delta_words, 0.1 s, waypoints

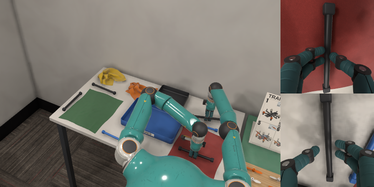R 464 1137 1188, 2 99 11, -13 11 -99, 30, tips 0 -24 146, 12 23 147, -12 23 147. L 342 1131 897, 11 97 20, 43 -23 87, 8, tips 0 13 145, 12 -13 146, -12 -12 146. Base. Camera 1163, 3 64 77, 100 -5 0

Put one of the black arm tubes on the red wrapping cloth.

R right 0 open 1t500499499i500500500m500500500 L down 3 close 8t500495498i500504499m500505498 B500500500
